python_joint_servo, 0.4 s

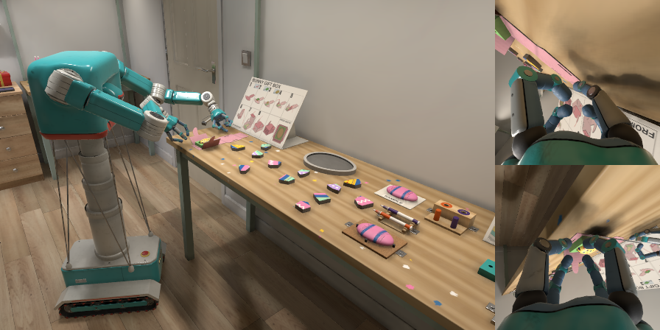R joints 63 11 -79 105 20 -98 78, 413 40 48, 65 6 -75, 70 34 63, 27, tips 0 -20 123, 20 0 123, 0 20 123, -20 0 123. L joints 42 33 -28 63 -95 53 126, 627 204 21, 42 -67 -62, -33 52 -78, 6, tips 0 0 123, 19 0 91, 0 -20 91, -19 0 90. Torso joints 434. Base. Camera 514 -1501 615, 12 90 -42, 99 -13 1
right.servo_j([1.101, 0.189, -1.371, 1.836, 0.344, -1.716, 1.365])
right.gripper.move(0.027)
right.move_thumb(0.000, -0.020, 0.123)
right.move_index(0.020, 0.000, 0.123)
right.move_middle(0.000, 0.020, 0.123)
right.move_ring(-0.020, 0.000, 0.123)
left.servo_j([0.734, 0.584, -0.494, 1.105, -1.650, 0.932, 2.207])
left.gripper.move(0.006)
left.move_thumb(0.000, 0.000, 0.123)
left.move_index(0.019, 0.000, 0.091)
left.move_middle(0.000, -0.020, 0.091)
left.move_ring(-0.019, 0.000, 0.090)
torso.move(0.434)
base.move(0.000, 0.000, 0.000)

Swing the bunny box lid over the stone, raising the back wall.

right.servo_j([1.086, 0.039, -1.426, 1.671, 0.195, -1.771, 1.543])
right.move_thumb(0.000, -0.021, 0.123)
right.move_middle(0.000, 0.020, 0.124)
left.servo_j([0.734, 0.584, -0.494, 1.107, -1.651, 0.933, 2.210])
left.move_thumb(0.000, 0.001, 0.124)
left.move_ring(-0.020, 0.000, 0.091)
